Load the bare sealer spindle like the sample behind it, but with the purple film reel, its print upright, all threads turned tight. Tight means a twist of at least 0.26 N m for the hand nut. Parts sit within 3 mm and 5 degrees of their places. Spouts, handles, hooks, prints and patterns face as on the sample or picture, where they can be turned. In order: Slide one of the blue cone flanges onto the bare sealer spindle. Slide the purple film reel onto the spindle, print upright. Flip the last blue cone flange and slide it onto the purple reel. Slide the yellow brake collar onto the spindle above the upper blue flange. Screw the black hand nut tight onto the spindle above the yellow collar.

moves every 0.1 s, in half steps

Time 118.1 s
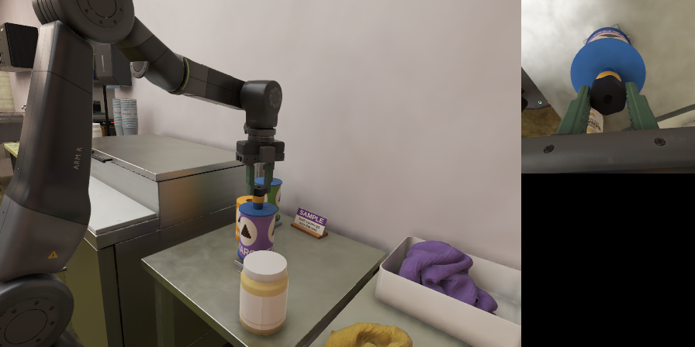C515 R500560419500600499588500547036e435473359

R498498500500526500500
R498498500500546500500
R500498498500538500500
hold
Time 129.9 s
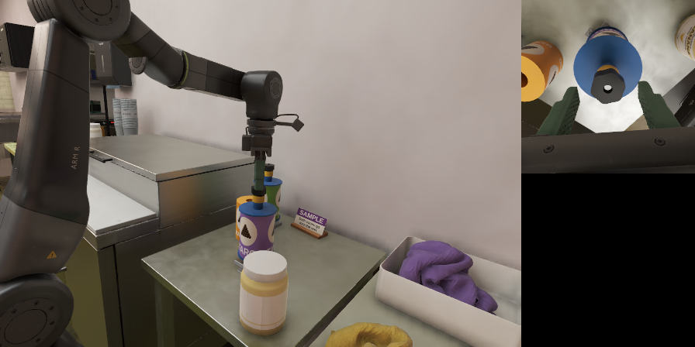C515 R500553419500600500504500400063e434472358

R498434498
R498438498
R498448498
R500464500
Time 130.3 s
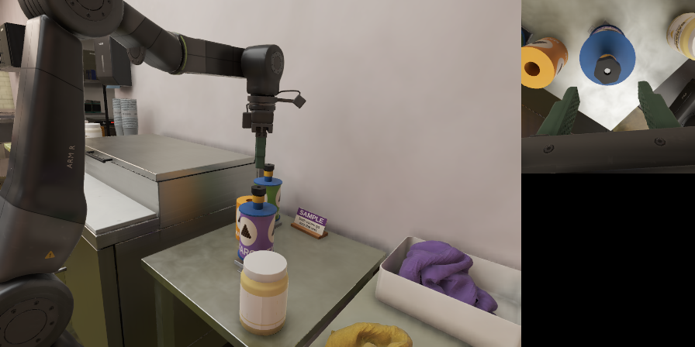C515 R500540419500600500504500400063e433472356

R500478500
R500490498
hold
hold
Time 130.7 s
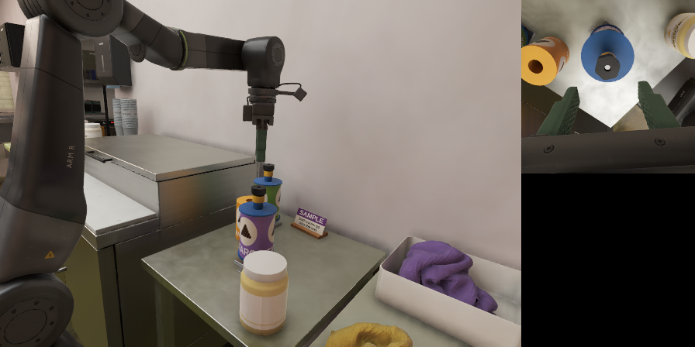C515 R500537419500600500504500400063e433471356

hold
hold
hold
hold
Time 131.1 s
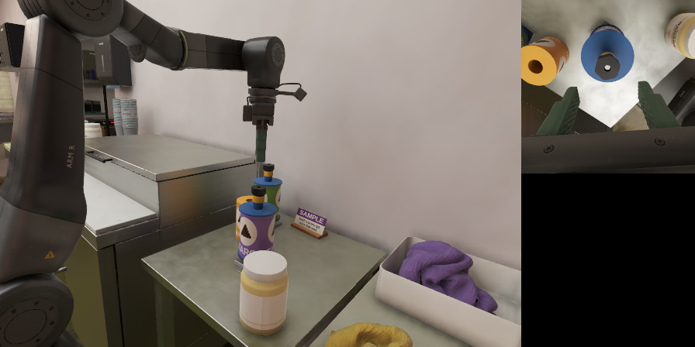C515 R500537419500600500504500400063e433471356

hold
hold
hold
hold
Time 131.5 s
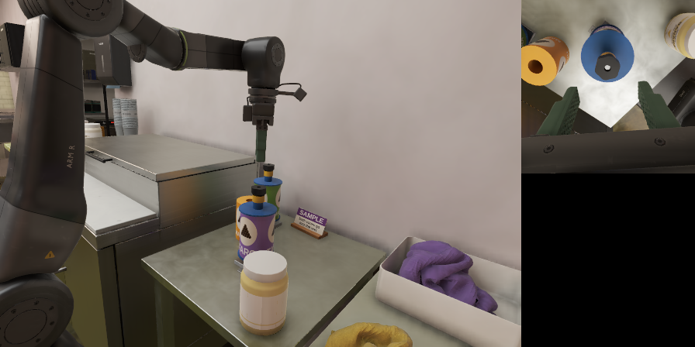C515 R500537419500600500504500400063e433471356

done
